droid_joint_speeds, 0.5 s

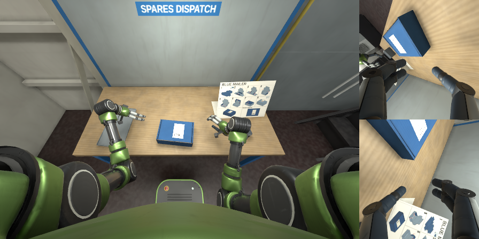R joints 11 -8 128 6 -105 -49, 500 -210 992, 67 45 -59, 39 47 80, 53, tips 0 -36 146, 12 34 147, -12 34 147. L joints 23 11 104 22 -92 -133, 552 264 984, 10 -74 -67, 63 57 -53, 52, tips 0 35 146, 12 -34 147, -12 -34 147. Torso joints 677. Base. Head 0 58. Camera 102 1 1668, 53 0 -85, 0 -100 0

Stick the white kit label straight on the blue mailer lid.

done
